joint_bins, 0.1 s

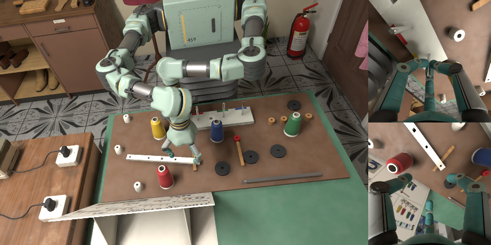R joints 93 20 -86 72 -128 117 96, 591 -113 157, -1 0 -100, -12 99 0, 80, tips 0 -48 147, 41 24 147, -41 24 147. L joints 89 -8 -95 99 -125 104 74, 350 -140 84, 0 0 -100, 100 0 0, 2, tips 0 8 145, 10 -5 146, -7 -4 146. Torso joints 329. Base. Camera 1073 -63 878, -64 -5 -76, 6 99 -12

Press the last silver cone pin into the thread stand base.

128 128 128 128 128 128 128 144 128 128 128 128 128 128 128 128 128 132 128 131 129 131 131 127 10 128 129 128 129 127 128 127 127 128 128 128 128 128
